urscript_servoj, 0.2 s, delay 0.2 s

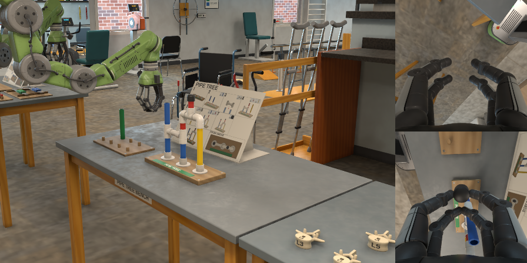R joints 6 7 53 59 106 163 102, 550 -246 1065, 0 0 -100, 100 -4 0, 23, tips 18 -18 146, 18 20 146, -18 6 146, -18 -5 146. L joints 32 18 81 19 74 -163 70, 507 461 1186, 0 0 -100, -88 -47 0, 33, tips 18 25 146, 18 -25 147, -18 -24 147, -18 24 147. Torso joints 839. Base. Camera -532 -1754 1467, 64 73 -26, 75 -66 0
servoj([0.1055, 0.1161, 0.9261, 1.0237, 1.8537, 2.8534, 1.7870]) # right
rq_move(209) # right
set_thumb([0.018, -0.018, 0.146]) # right
set_index([0.018, 0.020, 0.146]) # right
set_middle([-0.018, 0.006, 0.146]) # right
set_ring([-0.018, -0.005, 0.146]) # right
servoj([0.5562, 0.3110, 1.4171, 0.3334, 1.2915, -2.8510, 1.2187]) # left
rq_move(188) # left
set_thumb([0.018, 0.025, 0.146]) # left
set_index([0.018, -0.025, 0.147]) # left
set_middle([-0.018, -0.024, 0.147]) # left
set_ring([-0.018, 0.024, 0.147]) # left
set_torso([0.839])
set_base([0.000, 0.000, 0.0000])

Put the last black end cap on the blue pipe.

servoj([0.2089, 0.1936, 1.2742, 0.5985, 1.8250, 2.8814, 1.6556]) # right
rq_move(239) # right
set_thumb([0.018, -0.002, 0.139]) # right
set_index([0.018, -0.004, 0.136]) # right
set_middle([-0.018, -0.019, 0.132]) # right
set_ring([-0.018, 0.019, 0.132]) # right
servoj([0.5553, 0.3114, 1.4164, 0.3336, 1.2908, -2.8507, 1.2192]) # left
set_base([0.000, 0.000, 0.0001])
